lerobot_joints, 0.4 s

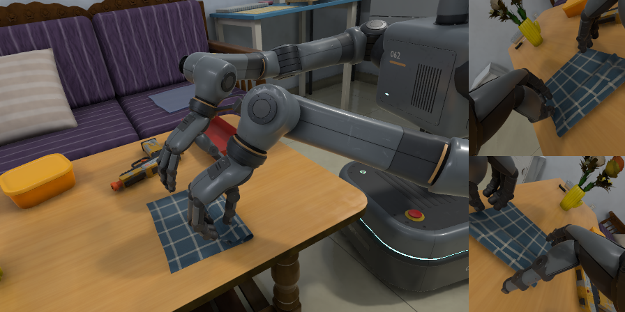R joints 81 23 -49 51 -122 68 -160, 717 51 502, 0 0 -100, 95 33 0, 96, tips 59 -23 111, 29 105 123, 6 105 127, -18 105 121. L joints 59 57 -46 97 53 -76 50, 692 218 501, 0 -1 -100, -100 -4 0, 14, tips 17 -31 124, 25 -62 125, 6 -62 124, -14 -62 121. Torso joints 104. Base. Camera 720 625 862, -15 -85 -50, -96 24 -11
{"right_j1.pos": 81.2, "right_j2.pos": 23.5, "right_j3.pos": -48.9, "right_j4.pos": 50.6, "right_j5.pos": -122.2, "right_j6.pos": 68.3, "right_j7.pos": -159.7, "right_grip.pos": 100, "right_thumb_x.pos": 59.4, "right_thumb_y.pos": -23.4, "right_thumb_z.pos": 111.0, "right_index_x.pos": 29.0, "right_index_y.pos": 105.2, "right_index_z.pos": 122.9, "right_middle_x.pos": 5.6, "right_middle_y.pos": 105.4, "right_middle_z.pos": 127.5, "right_ring_x.pos": -17.8, "right_ring_y.pos": 105.1, "right_ring_z.pos": 121.3, "left_j1.pos": 58.8, "left_j2.pos": 57.5, "left_j3.pos": -46.3, "left_j4.pos": 96.8, "left_j5.pos": 52.6, "left_j6.pos": -76.1, "left_j7.pos": 49.9, "left_grip.pos": 15, "left_thumb_x.pos": 16.7, "left_thumb_y.pos": -31.1, "left_thumb_z.pos": 123.6, "left_index_x.pos": 24.9, "left_index_y.pos": -61.9, "left_index_z.pos": 124.5, "left_middle_x.pos": 5.6, "left_middle_y.pos": -62.1, "left_middle_z.pos": 124.4, "left_ring_x.pos": -14.0, "left_ring_y.pos": -62.5, "left_ring_z.pos": 121.2, "t1.pos": 103.5, "forward.pos": 0.0, "left.pos": 0.0, "turn_left.pos": 0.0}

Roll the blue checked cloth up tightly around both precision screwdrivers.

{"right_j1.pos": 80.4, "right_j2.pos": 24.4, "right_j3.pos": -49.3, "right_j4.pos": 53.4, "right_j5.pos": -122.9, "right_j6.pos": 67.9, "right_j7.pos": -157.4, "right_grip.pos": 100, "right_thumb_x.pos": 82.0, "right_thumb_y.pos": -19.9, "right_thumb_z.pos": 99.3, "right_index_x.pos": 31.0, "right_index_y.pos": 122.4, "right_index_z.pos": 114.5, "right_middle_x.pos": 5.6, "right_middle_y.pos": 129.1, "right_middle_z.pos": 119.5, "right_ring_x.pos": -19.7, "right_ring_y.pos": 127.2, "right_ring_z.pos": 111.5, "left_j1.pos": 58.2, "left_j2.pos": 58.7, "left_j3.pos": -45.5, "left_j4.pos": 97.9, "left_j5.pos": 53.3, "left_j6.pos": -76.3, "left_j7.pos": 49.7, "left_grip.pos": 15, "left_thumb_x.pos": 16.6, "left_thumb_y.pos": -31.2, "left_thumb_z.pos": 123.6, "left_index_x.pos": 25.2, "left_index_y.pos": -61.9, "left_index_z.pos": 124.5, "left_middle_x.pos": 5.6, "left_middle_y.pos": -62.0, "left_middle_z.pos": 124.5, "left_ring_x.pos": -13.5, "left_ring_y.pos": -62.6, "left_ring_z.pos": 121.2, "t1.pos": 103.5, "forward.pos": 0.0, "left.pos": 0.0, "turn_left.pos": 0.0}
